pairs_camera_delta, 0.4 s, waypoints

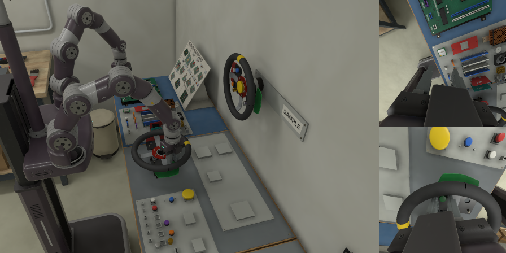R -75 153 1411, -2 79 62, -79 37 -49, 24. L -367 -239 1753, -1 79 61, 97 16 -18, 46. Base. Camera 1951, 2 -79 -61

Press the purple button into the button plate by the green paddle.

R: position x=-2 y=-32 z=-40 rotation rx=+0.0 ry=+0.2 rz=+0.3 | L: position x=-1 y=+0 z=+0 rotation rx=+0.0 ry=-0.1 rz=-0.1 | base forward=+0 left=+0 turn_left=+0.0
